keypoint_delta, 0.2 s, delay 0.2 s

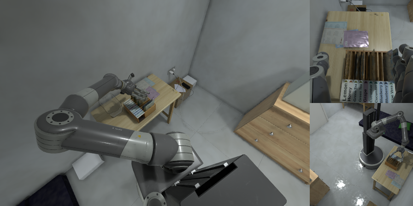R -137 691 622, 45 75 48, 69 5 -72, 151, tips 0 -88 177, 30 91 178, 0 85 180, -30 91 178. Base. Head -28 55. Camera 932, 0 82 57, 100 0 0

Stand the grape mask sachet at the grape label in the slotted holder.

R511495509486513480486505515t500508498i500487500m500493498r500487500 B500500500 E500500
